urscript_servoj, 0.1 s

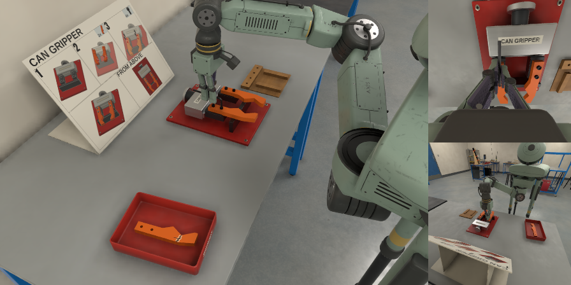R joints 67 112 -78 99 114 -97 26, 695 -107 101, 0 0 -100, 17 -98 0, 3. Torso joints 590. Base. Camera 185 507 712, 44 -55 -71, -79 -62 -2
servoj([1.1637, 1.9500, -1.3698, 1.7272, 1.9853, -1.6970, 0.4549])
rq_move(248)
set_torso([0.590])
set_base([0.000, 0.000, 0.0000])

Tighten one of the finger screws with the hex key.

servoj([1.1888, 1.9643, -1.3844, 1.7214, 1.9958, -1.6820, 0.7240])
rq_move(255)
set_base([0.000, 0.000, -0.0003])
